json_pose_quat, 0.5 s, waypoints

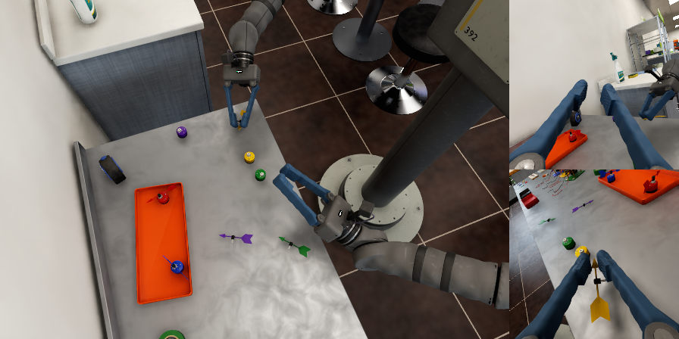R 615 -226 65, 45 78 -42, 79 -57 -21, 10. L 626 34 218, 42 -85 31, -76 -52 -40, 22. Camera 828 273 884, -21 -38 -90, -89 45 1
{"right": {"position": [0.615, -0.226, 0.065], "rotation": [0.320, -0.774, -0.335, -0.431], "gripper": 0.010}, "left": {"position": [0.626, 0.034, 0.218], "rotation": [0.269, 0.421, -0.410, 0.763], "gripper": 0.022}}

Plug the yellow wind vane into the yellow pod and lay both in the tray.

{"right": {"position": [0.620, -0.207, 0.116], "rotation": [0.394, -0.778, -0.033, -0.489], "gripper": 0.008}, "left": {"position": [0.577, -0.067, 0.214], "rotation": [0.263, 0.624, -0.183, 0.713]}}
